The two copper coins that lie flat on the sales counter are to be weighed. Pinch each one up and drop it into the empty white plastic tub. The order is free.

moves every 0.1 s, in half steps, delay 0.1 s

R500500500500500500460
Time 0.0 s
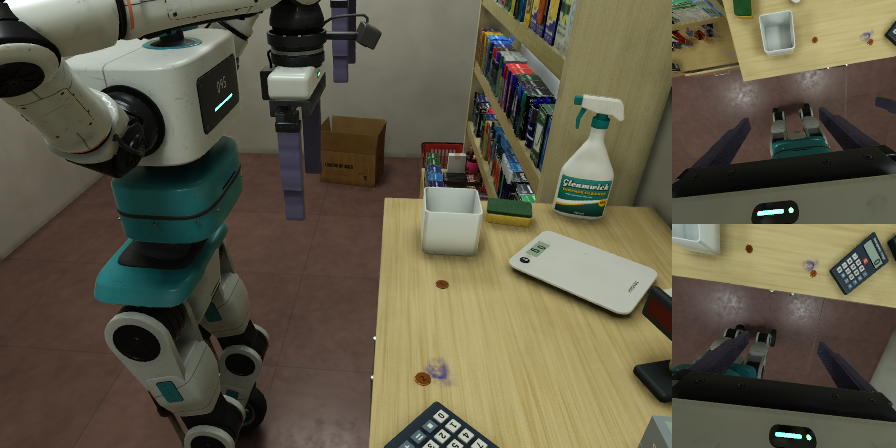C530 R485579406500600500486500401128e425518362 L502557482500600500487500401128e475503551

R487494498500502496460
R466484497499506491460
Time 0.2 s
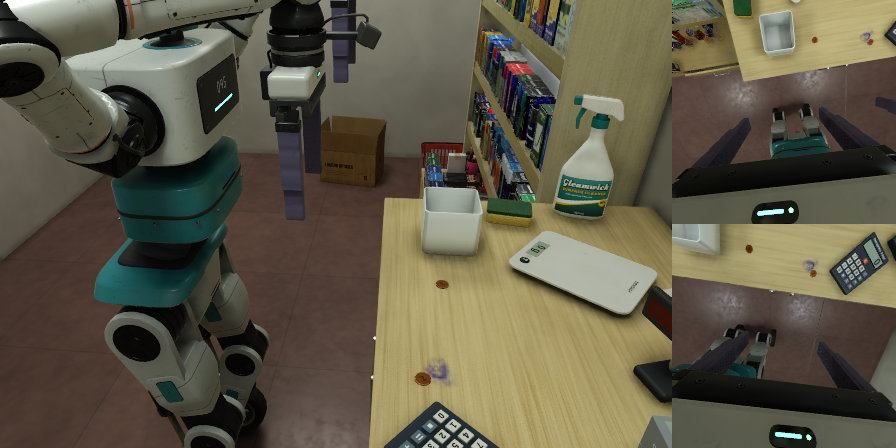C530 R485579406501600500486500401128e425518362 L502557482500600500487500401128e475503551

R440474494498510485460
R422466491498514480460
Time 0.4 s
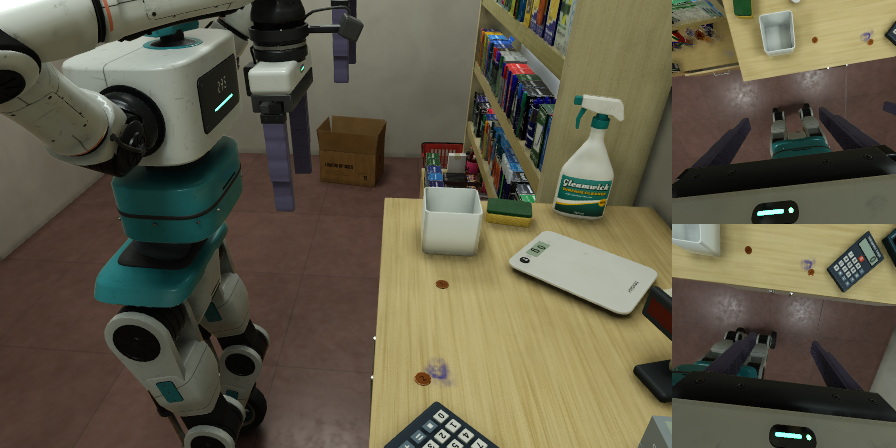C530 R480577406505600499483500401092e420520360 L502557482500600500487500401128e475503551

R414464489498516478460
R411466484498516478460
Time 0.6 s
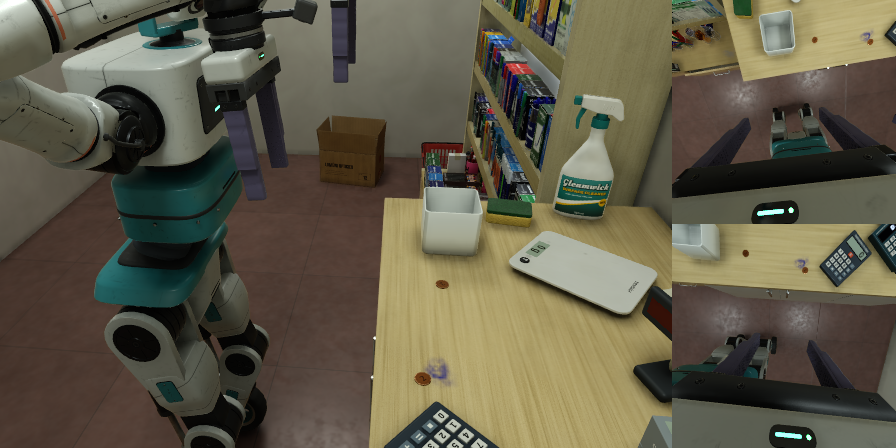C530 R471573405514599498478501403084e412524357 L501557482500600500487500401128e475503551

R416474476498514480470
R428482469498512485500
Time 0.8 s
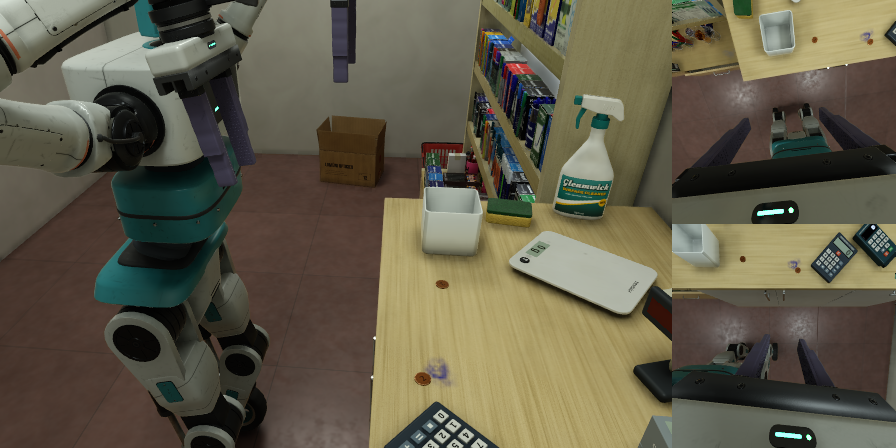C530 R462569402523597496472503404043e404533353 L501557482500600500487500401128e475503551

R452494471498510489500
R479504477499506494500
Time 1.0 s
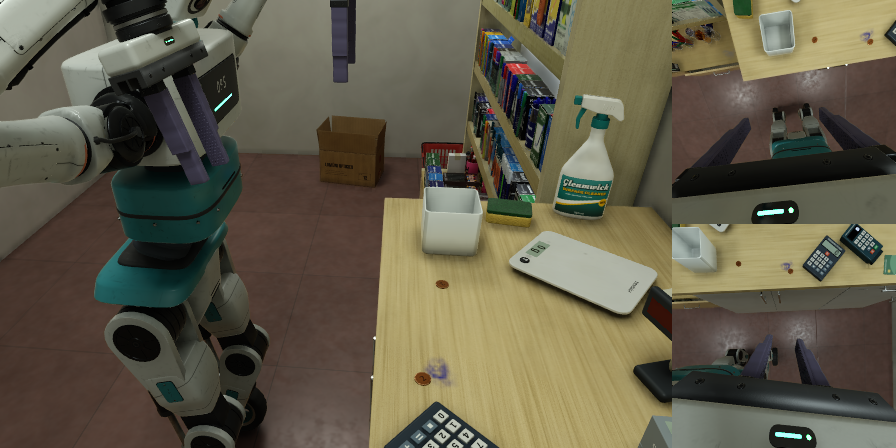C530 R455568399529595495469505405043e400542350 L501557482500600500487500401128e475503551

R495508480499504498500e496528493
R498508480499504498500e487520498
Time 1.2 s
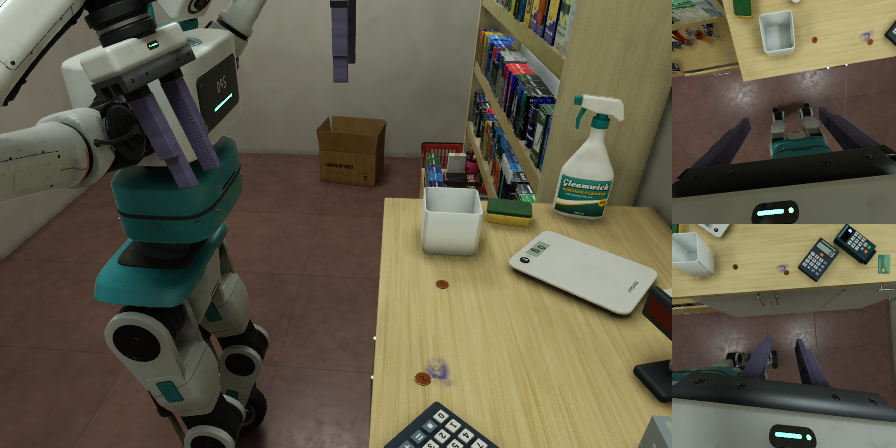C530 R453568397531595494467505406043e400547349 L501557482500600500487500401128e475503551

R498508480500504496500e480518502
R497510483500504496500e475520501
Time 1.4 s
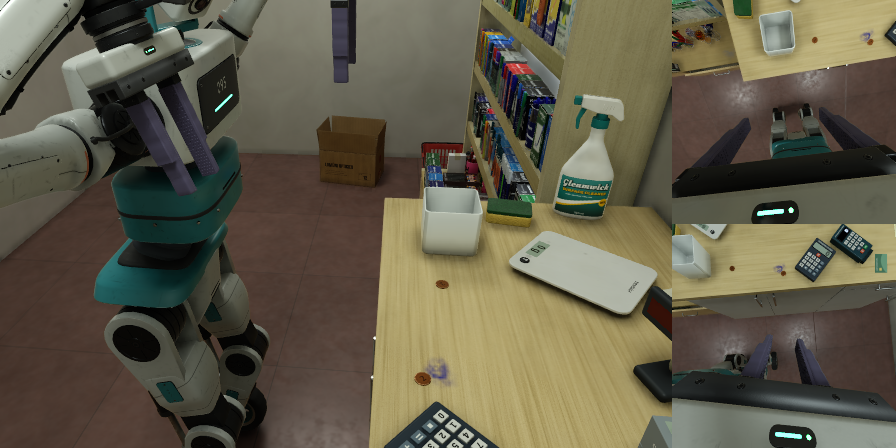C530 R453569395532594493465505406043e399550348 L502557482500600500487500401128e475503551

R503512482e481520500
R512518477e486522499
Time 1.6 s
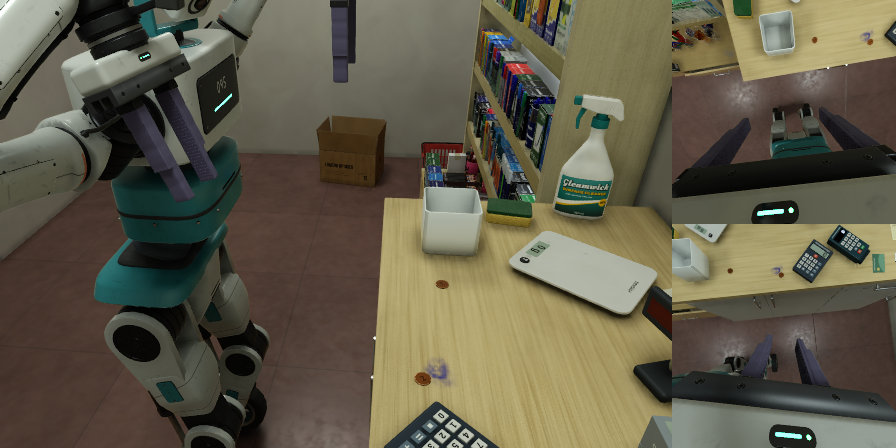C530 R453571393534594493464506407043e397553348 L501557482500600500487500401128e475503551

R515522475e480518502
R515524475e461508509
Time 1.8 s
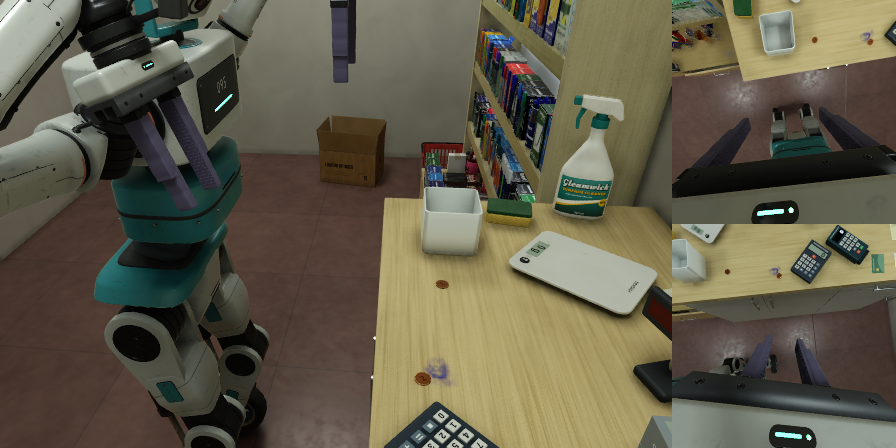C530 R455573390534594493464506407043e396555348 L502557482500600500487500401128e475503551

R515524475e448498515
R522530470499498503500e449486519
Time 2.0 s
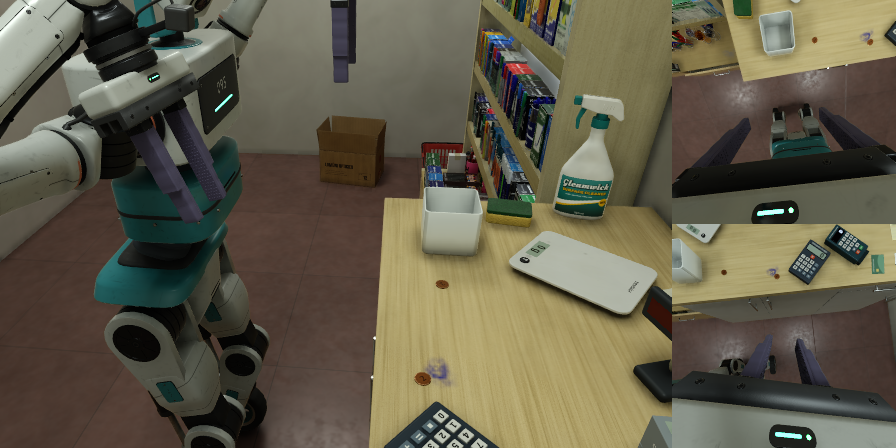C530 R456575387534594493464506407043e392556349 L501557482500600500487500401128e475503551

R541544459500496504500e460478519
R560554452501494509500e495482503
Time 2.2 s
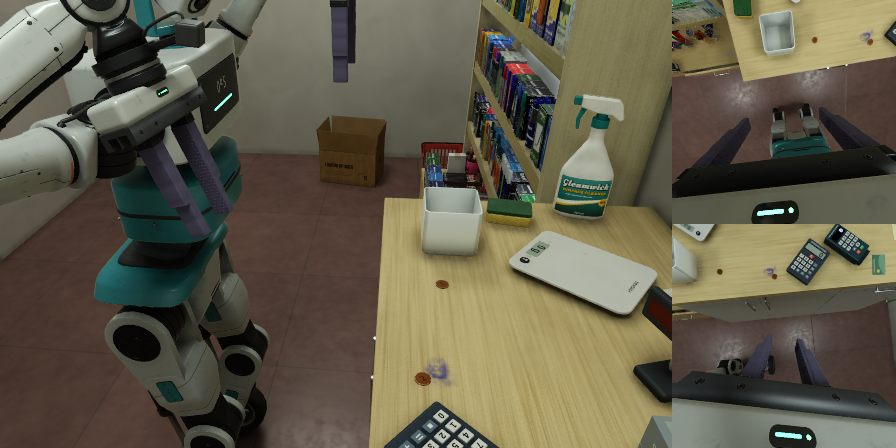C530 R459579384532594493465505406043e386555351 L501557482500600500487500401128e475503551

R571554455500492512500
R578552462500492512500
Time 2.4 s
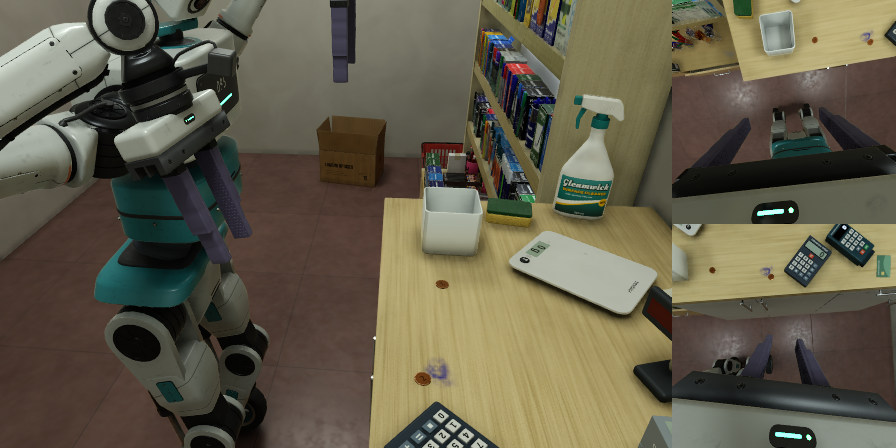C530 R466585378528596495467505406043e385553352 L501557482500600500487500401128e475503551

R584550473501492509500
R586550483501492509500
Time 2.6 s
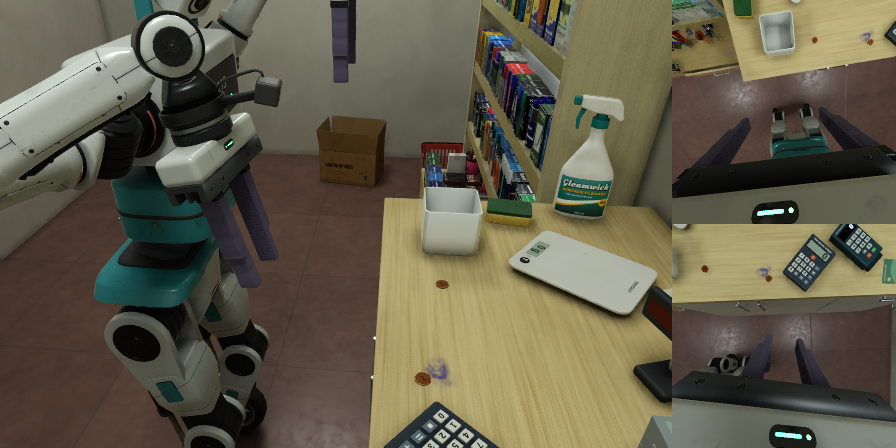C530 R475591374524597496470504405043e394555348 L502557482500600500487500401128e475503551

R588546491499494510500e631576489
R592546498500494512500e630566506
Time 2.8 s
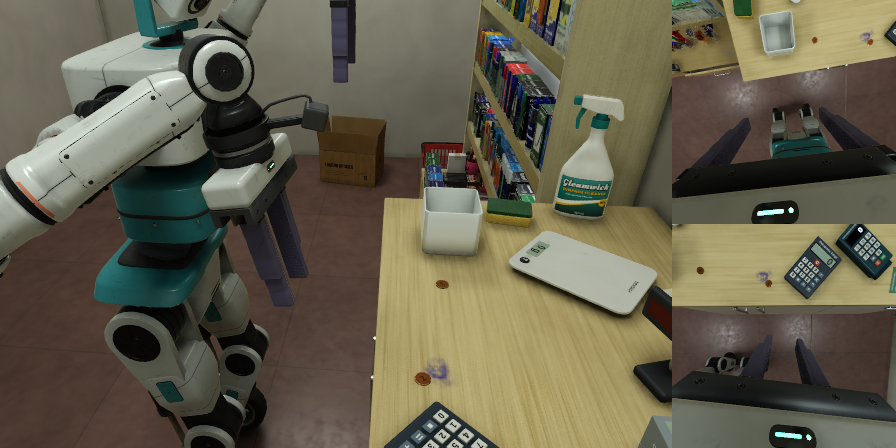C530 R484596373520598498473503404043e407562346 L501557482500600500487500401128e475503551

R593544507500492512500e614542515
R589548512499492510500e593518519
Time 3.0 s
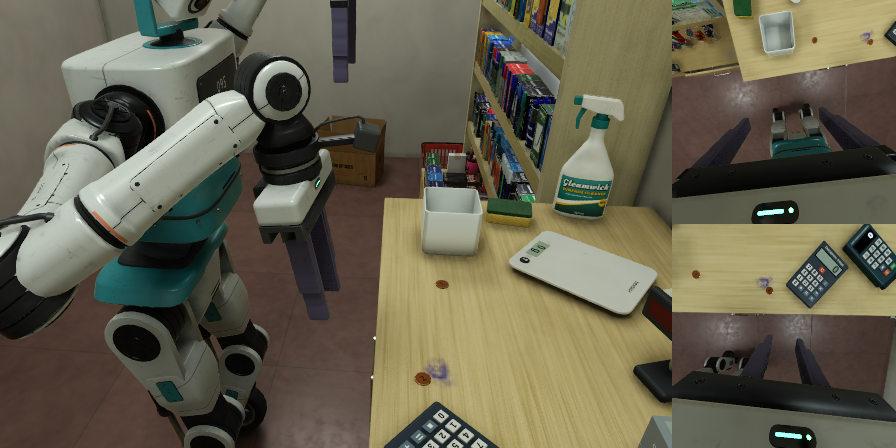C530 R495601373515599499476502403043e421570346 L502557482500600500487500401128e475502551

R586548516499492510500e580502520
R584552519501494509500e578498525
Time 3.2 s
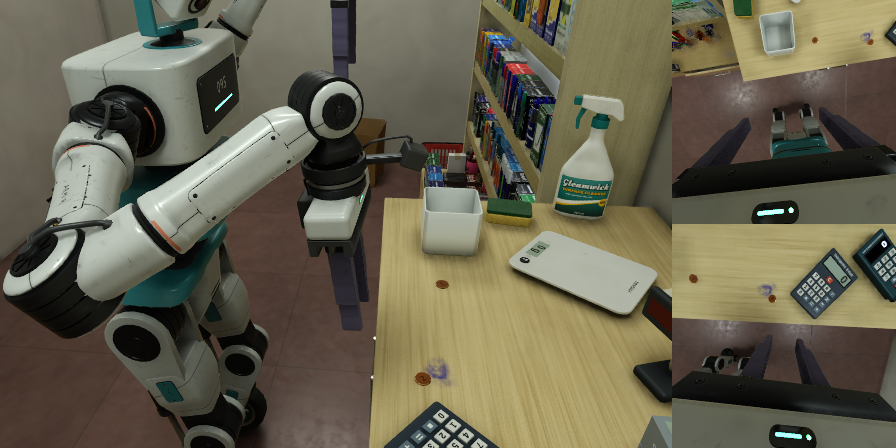C530 R504607374511599499479501402043e432572348 L502557482500600500487500401128e475503551

R581560521501494509500e574506530
R570570523501492509500e569514533
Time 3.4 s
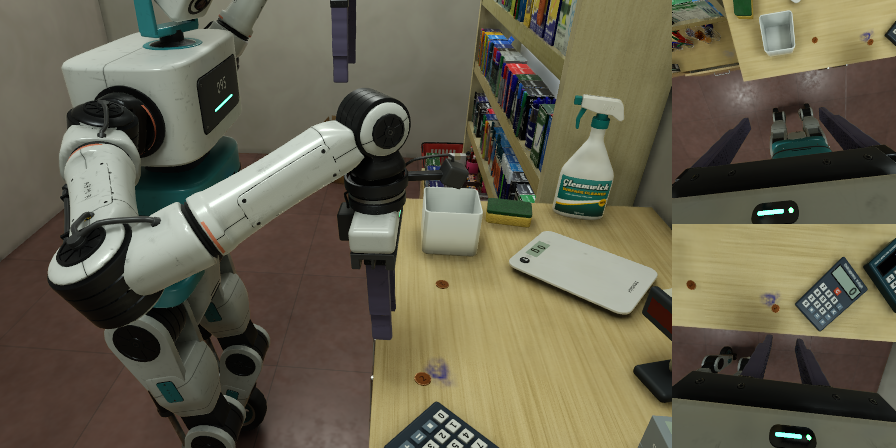C530 R513613376507600499481501402043e440572351 L502557482500600500487500401128e475503551

R558578523501492509500
R546582519502494508500
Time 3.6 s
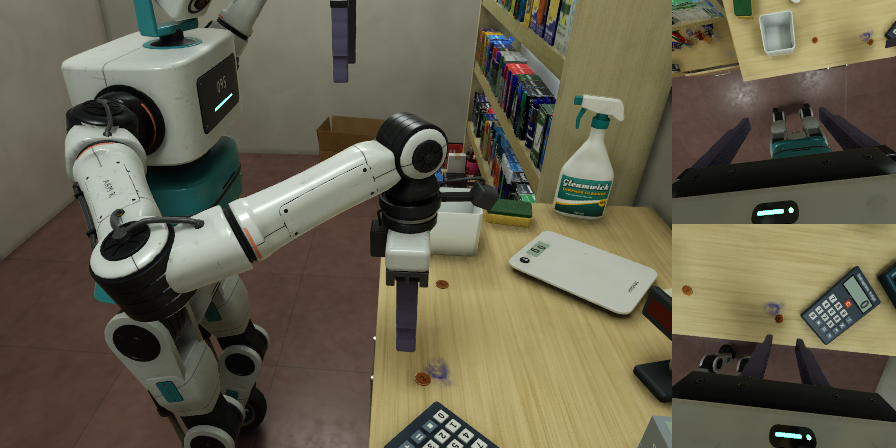C530 R520621378503600499484500401043e448573355 L502557482500600500487500401128e475503551

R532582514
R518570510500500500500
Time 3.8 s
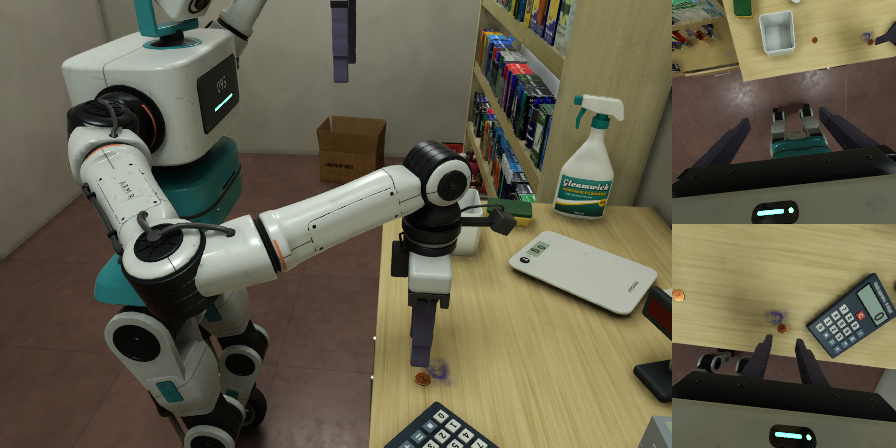C530 R525630379499600500486500401043e454576358 L502557482500600500487500401128e475503551

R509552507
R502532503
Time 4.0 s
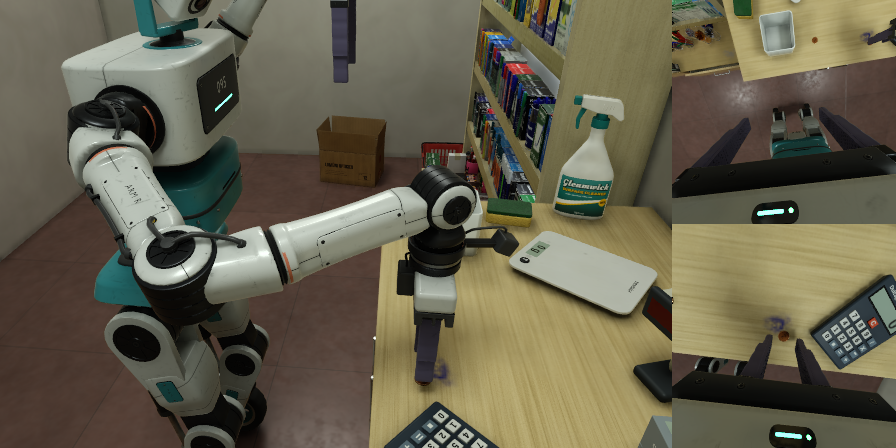C530 R526637380499600500486500401043e455579360 L502557482500600500487500401128e475503551

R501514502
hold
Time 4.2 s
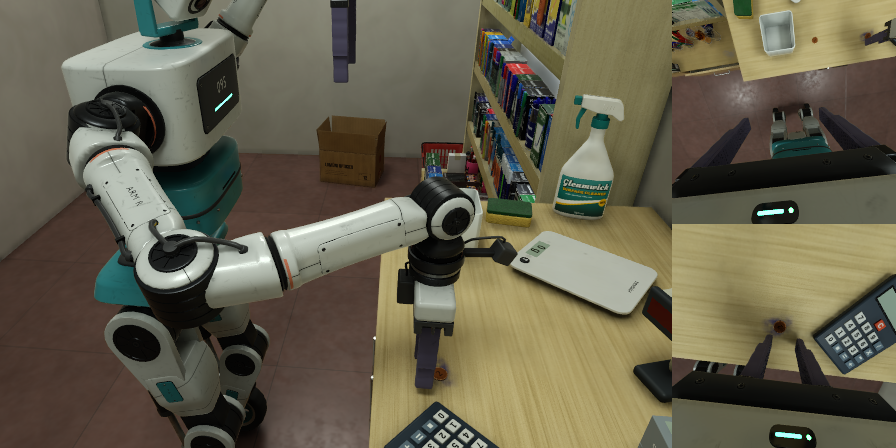C530 R526640380499600500486500401043e455580360 L502557482500600500487500401128e475503551

hold
R519500508
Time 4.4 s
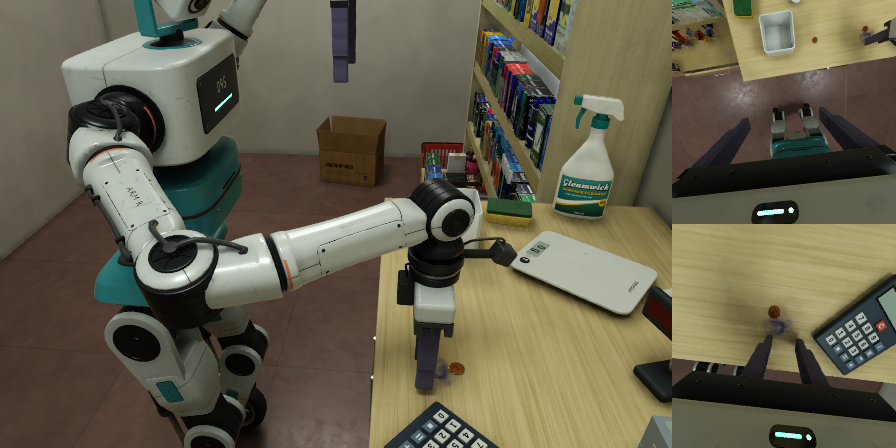C530 R526640380500600500486500401043e455581360 L501557482500600500487500401128e475503551

R538500512
R550500517
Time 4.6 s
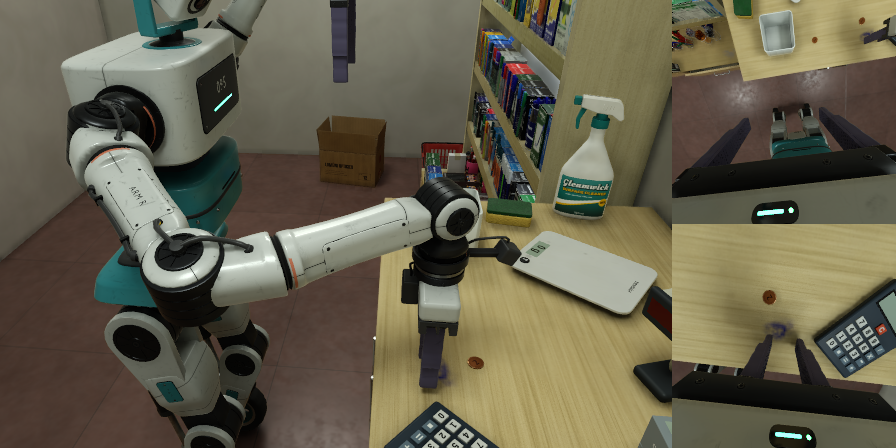C530 R529640381500600500486500401043e456581361 L501557482500600500487500401128e475503551

R553498517
R543498514
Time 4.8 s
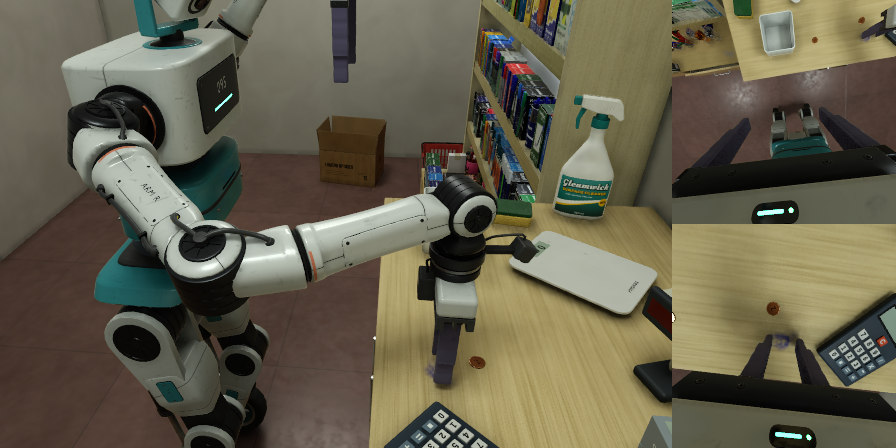C530 R535640383499600500486500401043e461580365 L502557482500600500487500401128e475503551

R528500509
R514500503
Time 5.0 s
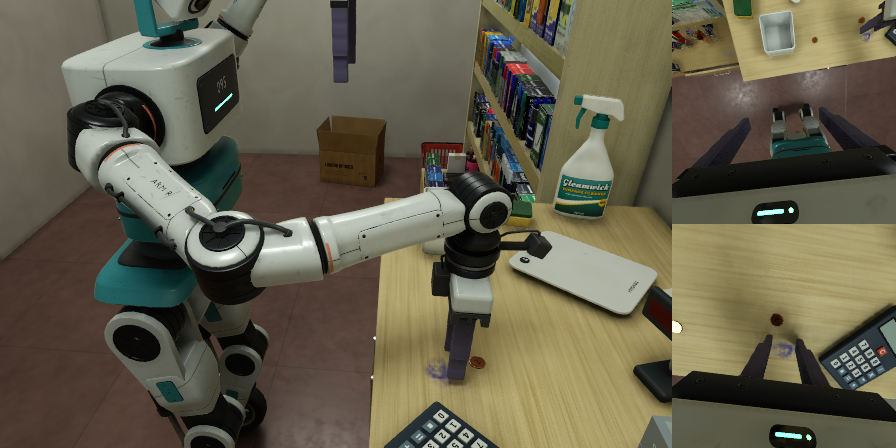C530 R539640385499600500486500401043e466580369 L502557482500600500487500401128e475503551

R503500501
hold
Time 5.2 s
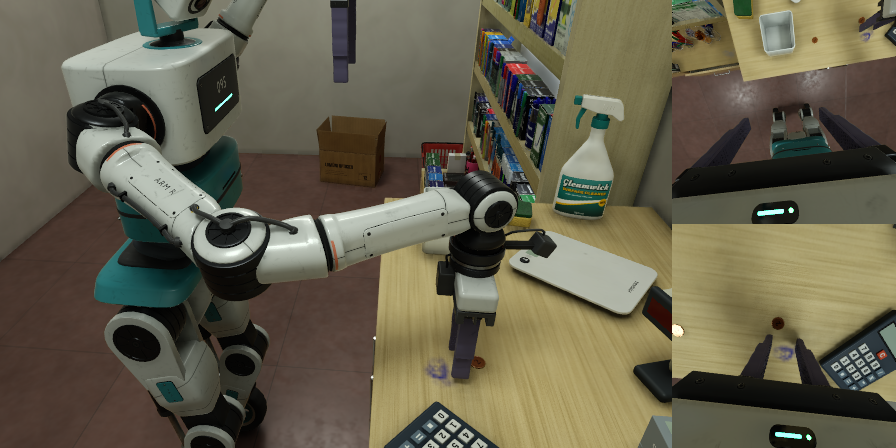C530 R540640385499600500486500401043e467580370 L502557482500600500487500401128e475503551

hold
R510500505
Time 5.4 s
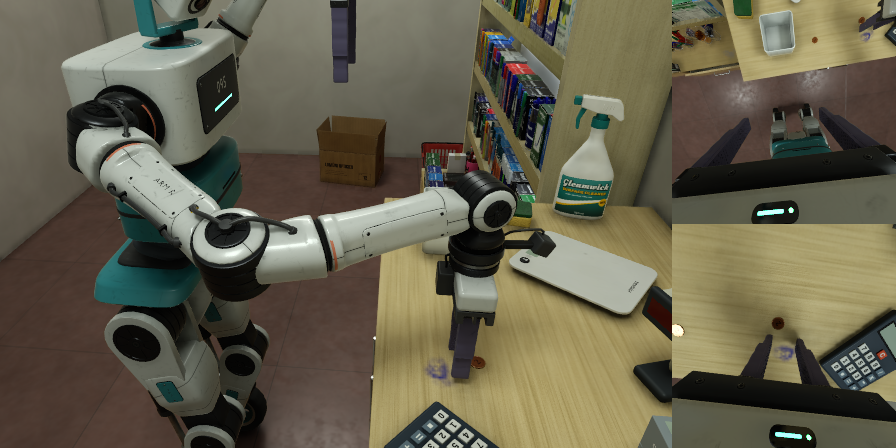C530 R540640385500600500486500401043e467580370 L501557482500600500487500401128e475503551

R522500510
R530500515
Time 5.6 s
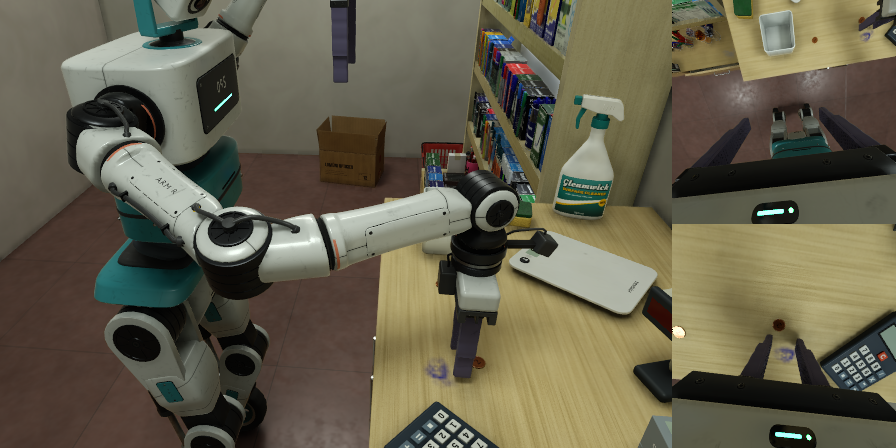C530 R542640386500600500486500401043e468580371 L501557482500600500487500401128e475503551

R533500515
R526500512
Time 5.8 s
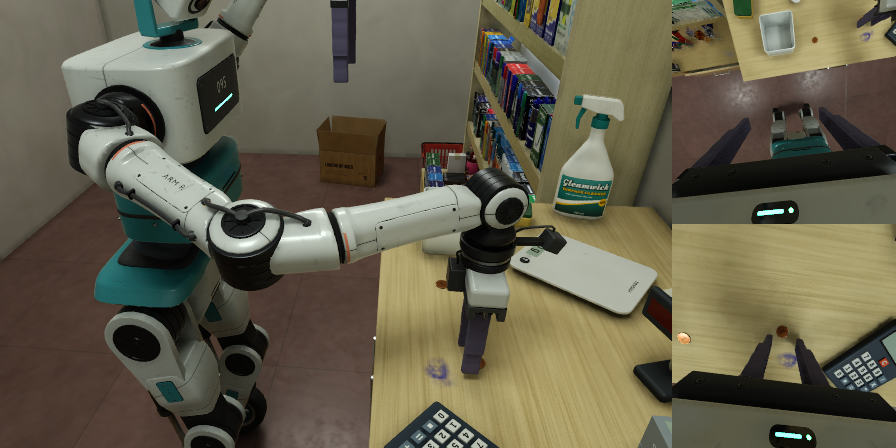C530 R545640387499600500486500401043e471579374 L502557482500600500487500401128e475503551

R516500507
R508500502
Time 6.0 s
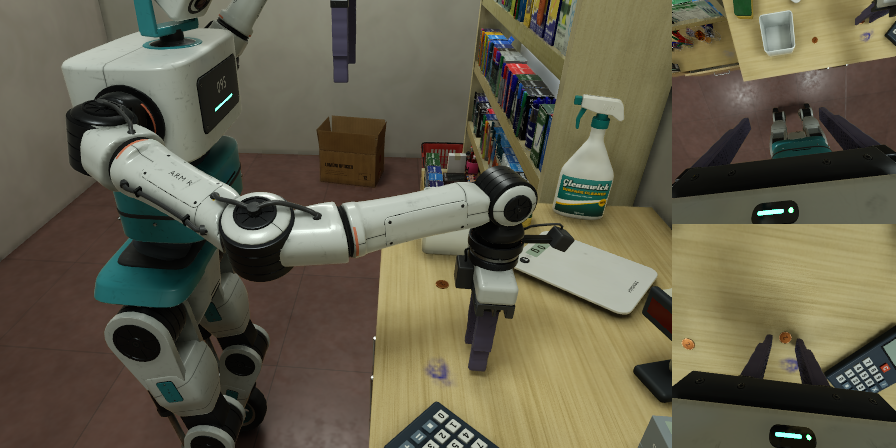C530 R547640388499600500486500401043e473578377 L502557482500600500487500401128e475503551

hold
hold
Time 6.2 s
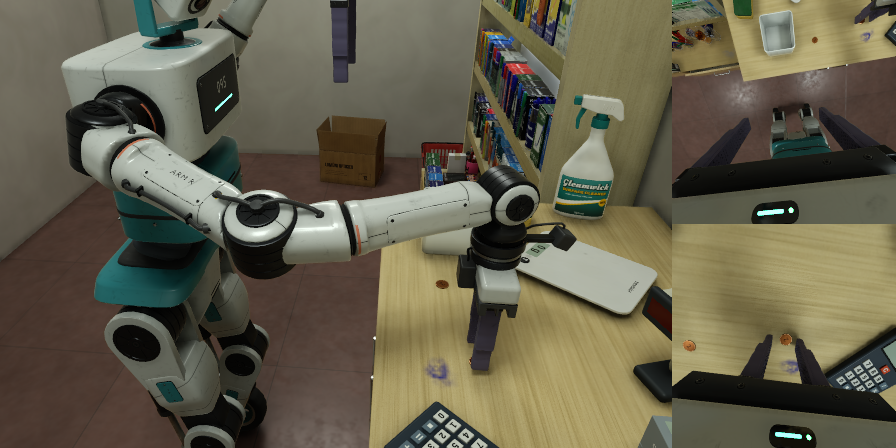C530 R548640389500600500486500401043e474578378 L501557482500600500487500401128e475503551

hold
R500502500
R502504496
R504508495
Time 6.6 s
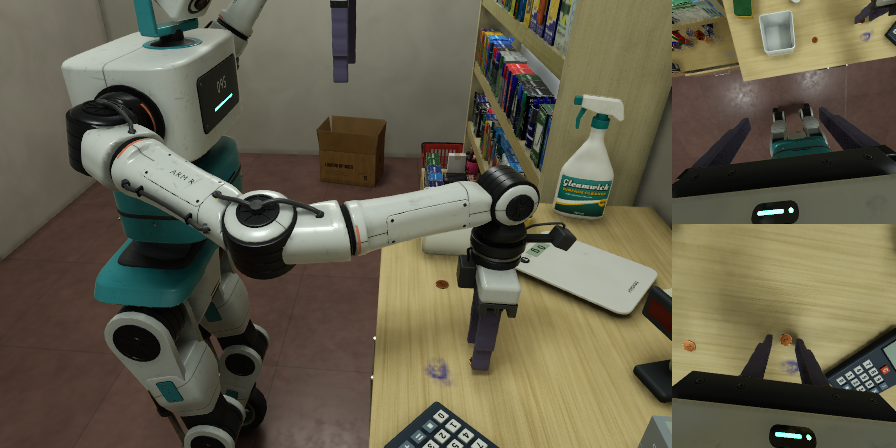C530 R548640389500600500486500401043e474578378 L501557482500600500487500401128e475503551

R502510496
R501512497
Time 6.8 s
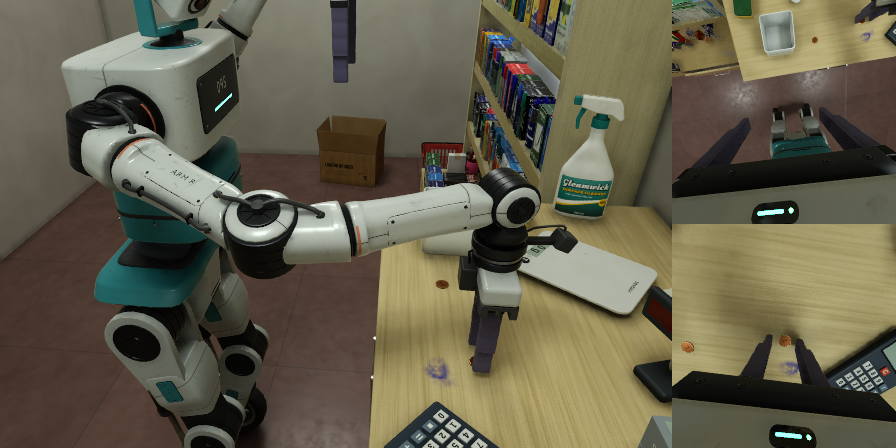C530 R549641388500600500486500401043e474578378 L501557482500600500487500401128e475503551

R502510499
R500510500
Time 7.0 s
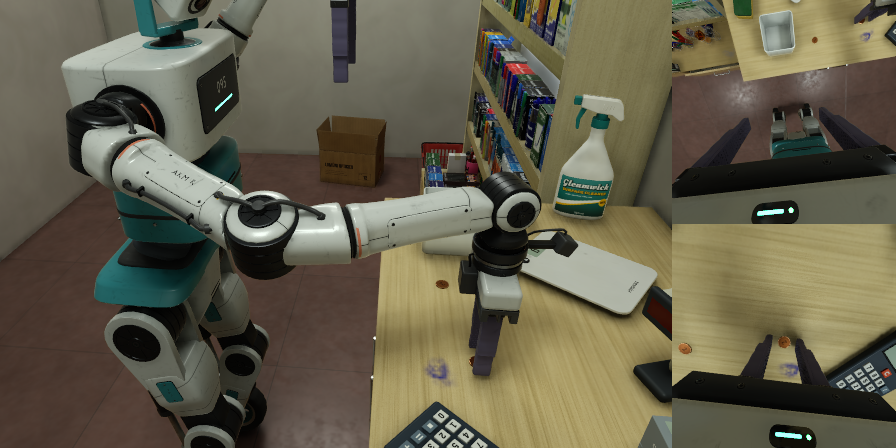C530 R549642388500600500486500401043e474579379 L501557482500600500487500401128e475503551

R500512500
R500512500
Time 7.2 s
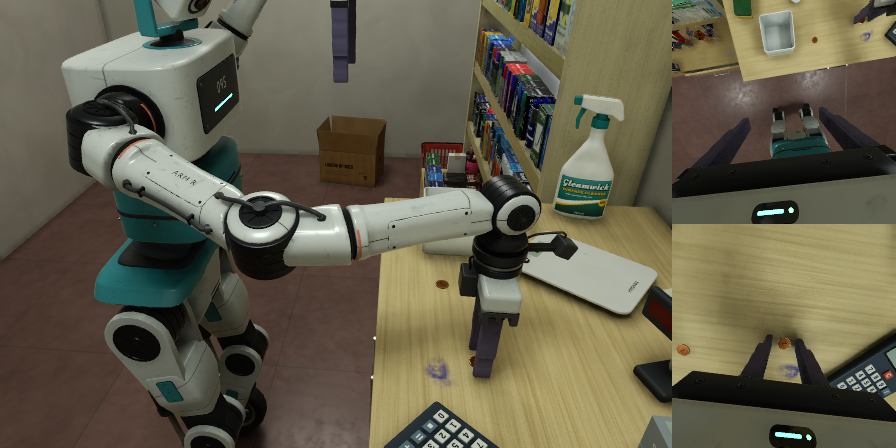C530 R549643388500600500486500401043e475579379 L502557482500600500487500401128e475503551

R500514500
R502502499
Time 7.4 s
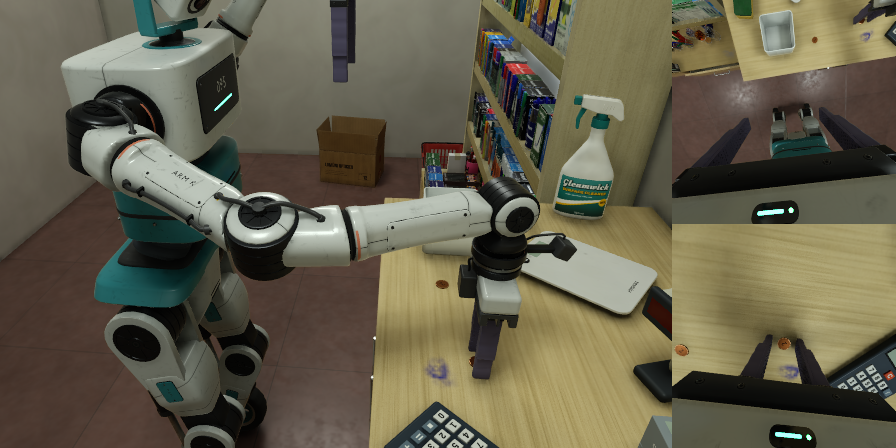C530 R549643388500600500486500401043e474579379 L501557482500600500487500401128e475503551

R500502500
hold
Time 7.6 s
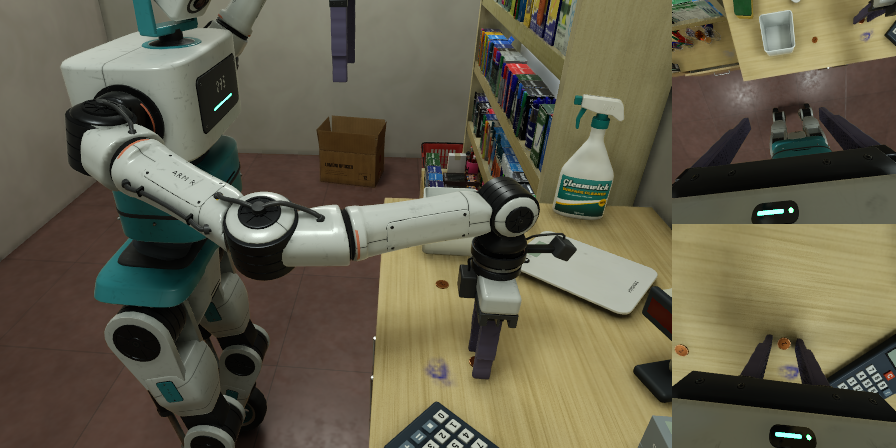C530 R549643388500600500486500401043e475579379 L501557482500600500487500401128e475503551

hold
hold
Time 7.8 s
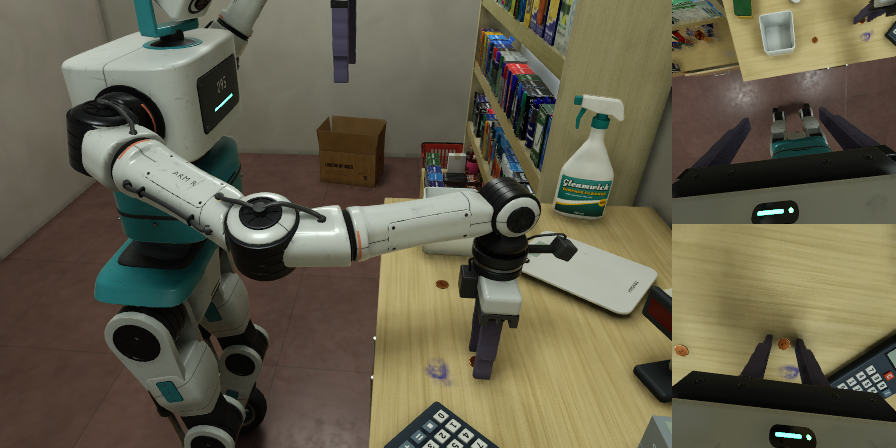C530 R549643388500600500486500401043e474579379 L502557482500600500487500401128e475503551

hold
R498504501500500500460
R498506501500500500460
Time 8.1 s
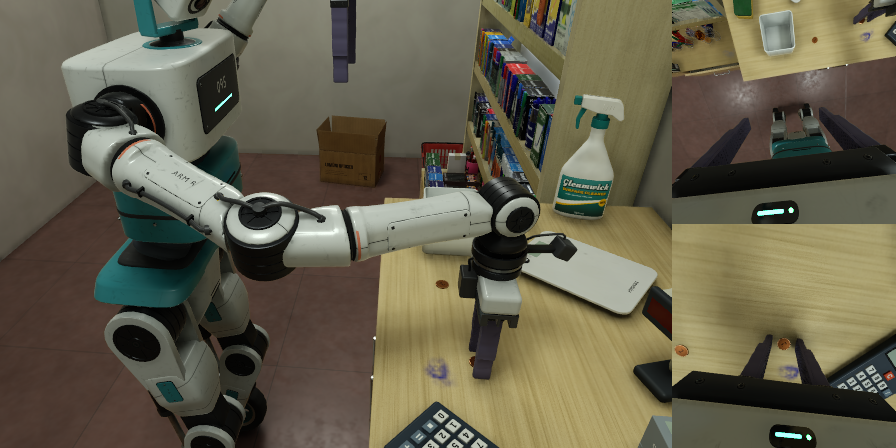C530 R549643388500600500486500401043e474579379 L501557482500600500487500401128e475503551

R498506501500500500460
hold
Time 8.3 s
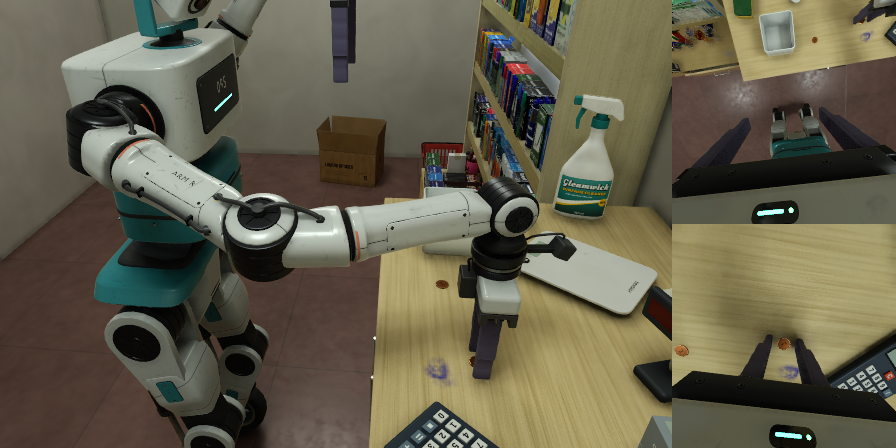C530 R549643388500600500486500401043e474579378 L501557482500600500487500401128e475503551

hold
R500506500500500500474
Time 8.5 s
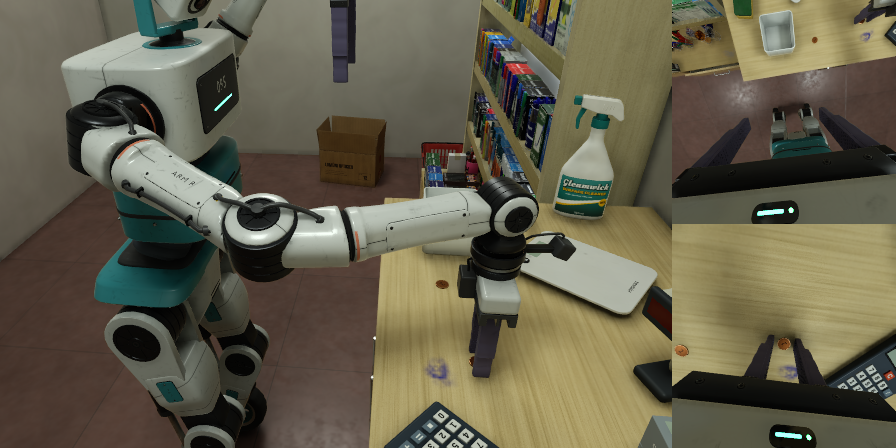C530 R549643388500600500486500401026e474579378 L501557482500600500487500401128e475503551

hold
hold
hold
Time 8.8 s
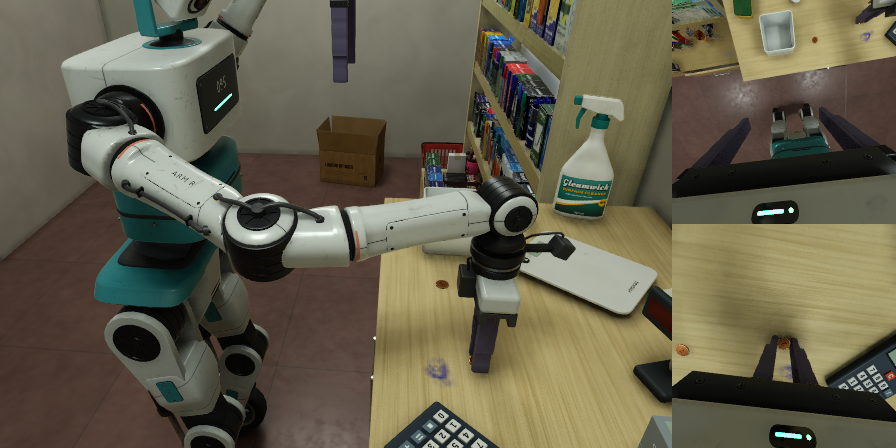C530 R549643388500600500486500401023e474580378 L501557482500600500487500401128e475503551

R500486507
R500466523
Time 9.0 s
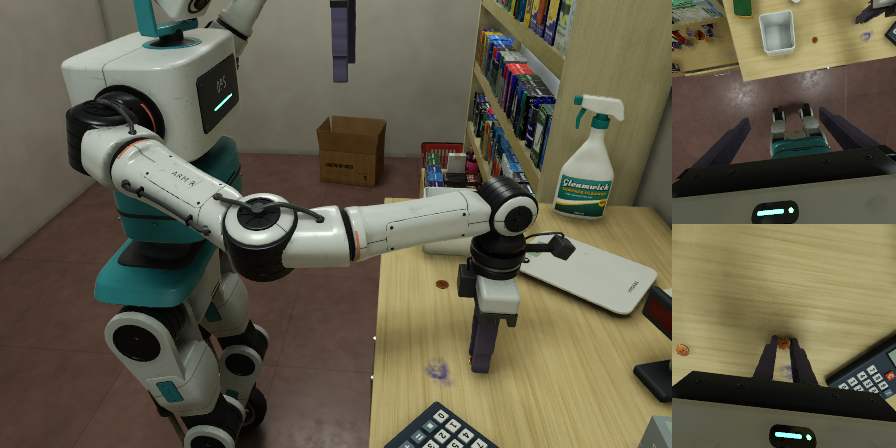C530 R549643388500600500486500401023e474580378 L501557482500600500487500401128e475503551

R503446547
R503440571
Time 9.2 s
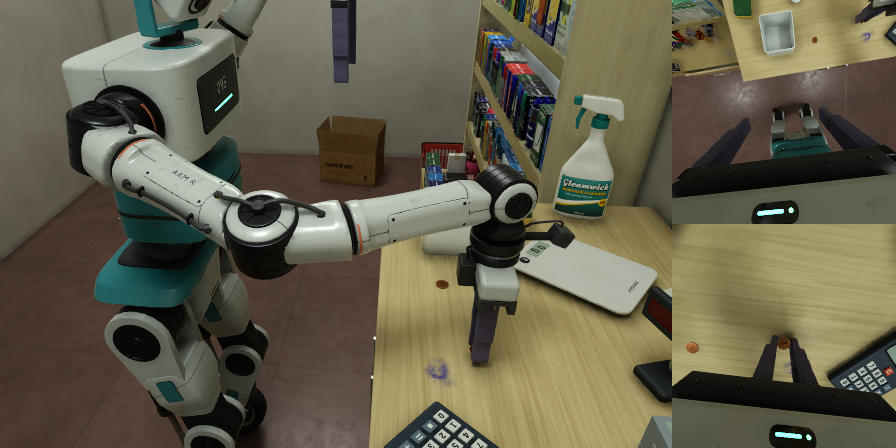C530 R549639392500600500486500401023e474578378 L502557482500600500487500401128e475503551

R501446583
R500452586501500502500
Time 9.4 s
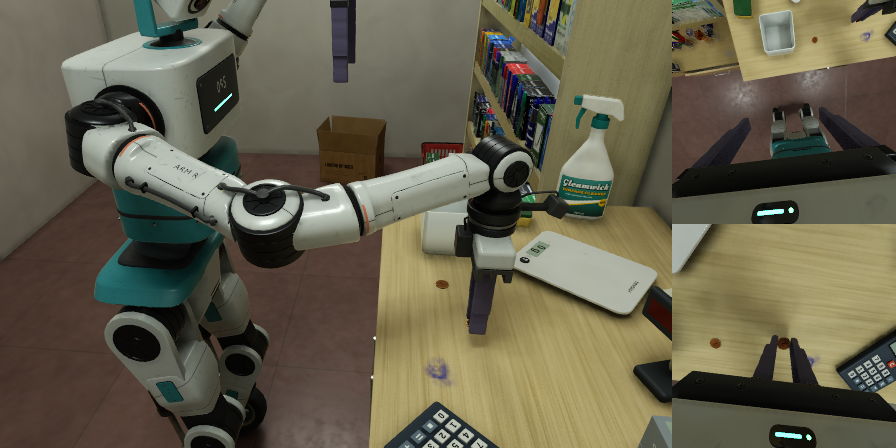C530 R549632400501600500486500401023e476576380 L501557482500600500487500401128e475503551

R502456588
R501460591
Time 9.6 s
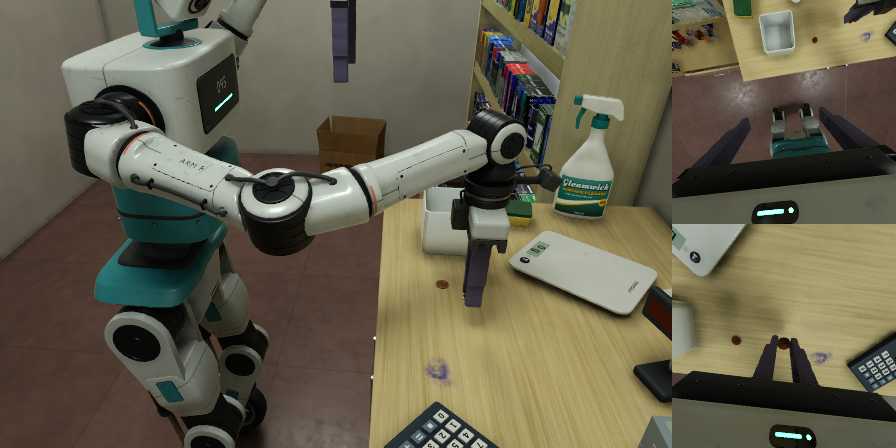C530 R549627410500600500486500401023e479574384 L502557482500600500487500401128e475503551

R502464592
R502466592
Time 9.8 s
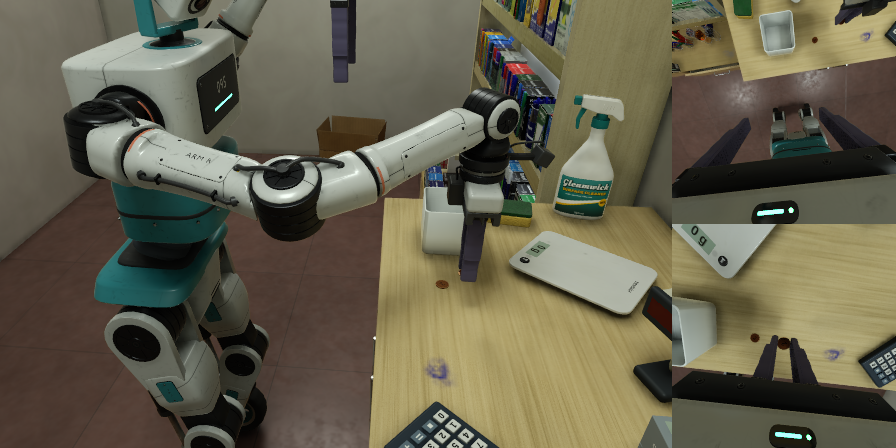C530 R549623420500600500486500401023e482572388 L501557482500600500487500401128e475503551

R500470593e522476552
R501474595e520474556
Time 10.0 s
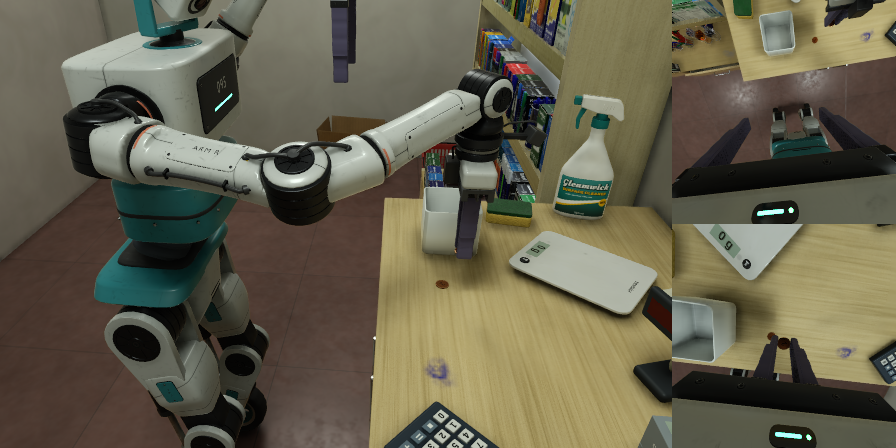C530 R549619430500600500486500401023e484570394 L502557482500600500487500401128e475503551

R504476596
R502480597
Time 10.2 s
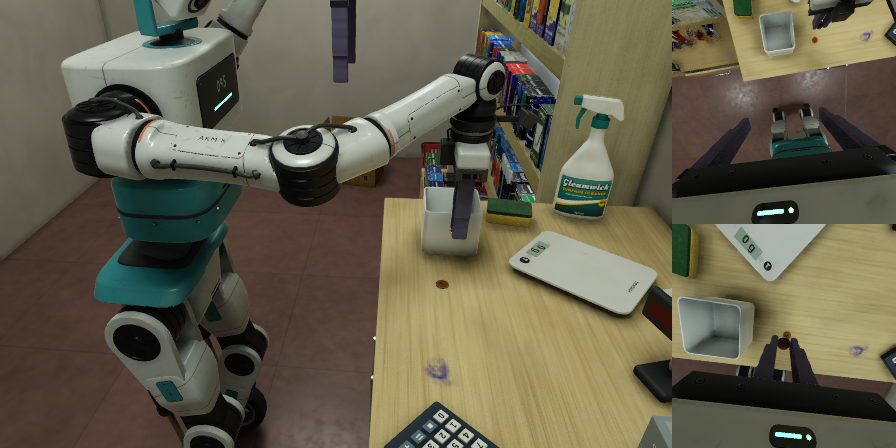C530 R550616441500600500486500401022e487567401 L501557482500600500487500401128e475502551

R502484597
R501490595
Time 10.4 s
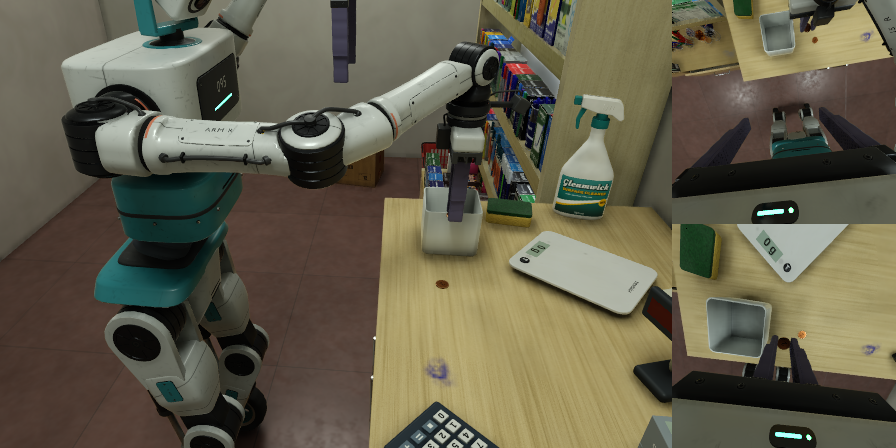C530 R550614452499600500486500401023e489564409 L502557482500600500487500401128e475502551

R500496586
R502502573
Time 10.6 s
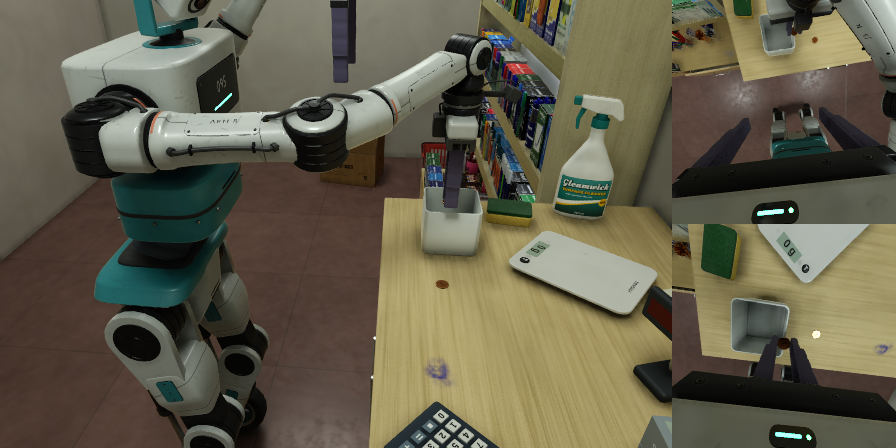C530 R550613462499600500486500401023e490562418 L501557482500600500487500401128e475502551

R502506555
R501506537
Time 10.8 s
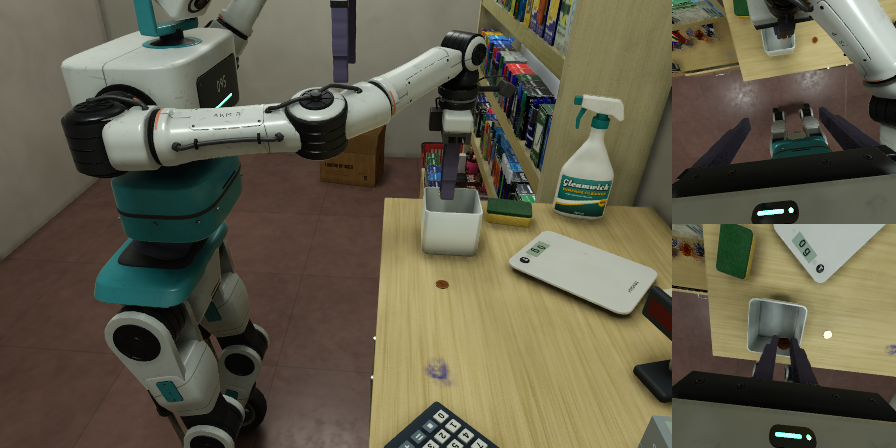C530 R550614470499600500486500401023e490561426 L502557482500600500487500401128e475502551

R500504516
hold
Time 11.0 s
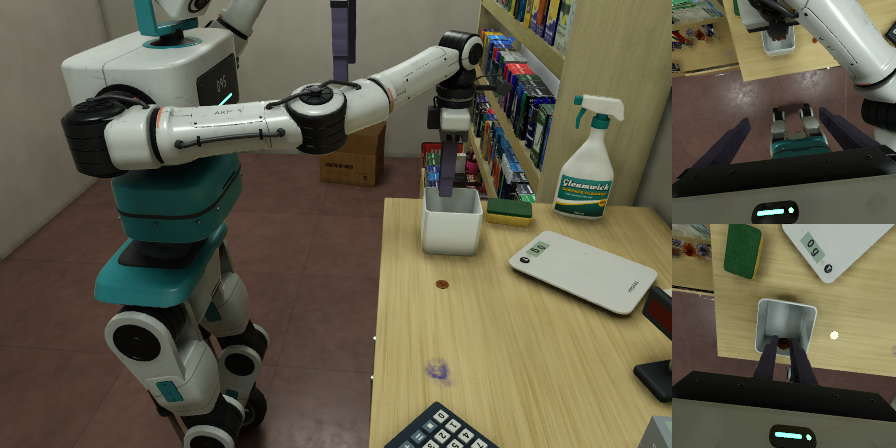C530 R550614473500600500486500401023e490561430 L501557482500600500487500401128e475502551

hold
R501514502
